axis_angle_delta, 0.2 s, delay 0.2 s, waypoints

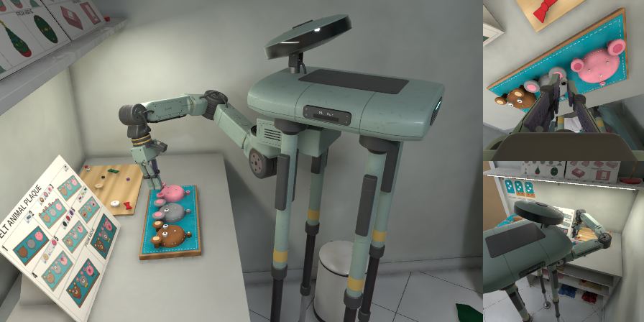R 550 207 111, -25 -5 -97, 18 -98 0, 13. Base. Camera -307 1060 752, 47 -77 -43, -85 -52 1

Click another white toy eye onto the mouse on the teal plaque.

position: -4.7 0.8 -1.2; rotation: 0.00 0.01 1.00 15.6; gripper: 0.7
base: 0.0 0.0 0.0
